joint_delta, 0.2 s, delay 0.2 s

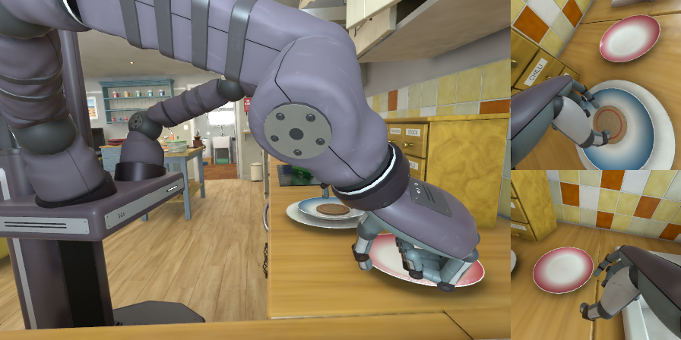R joints 39 47 32 71 -8 32 -12, 731 -375 56, 2 47 -88, 100 -5 0, 38, tips 15 5 139, 15 80 141, 7 35 80, -9 33 70, -22 32 63. L joints -4 66 26 54 130 -53 -166, 706 -64 50, -22 9 -97, -90 37 24, 29, tips 14 -10 140, 16 -74 141, 7 -35 80, -9 -32 70, -22 -32 63. Torso joints 466. Camera 611 -695 231, -16 97 -17, 99 16 -4

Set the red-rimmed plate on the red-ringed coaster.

R500500500500500500500501t500500500i500500500m500499500r500500499l500499500 L493500506476507478488501t500500500i500500500m500500500r500500500l500500499
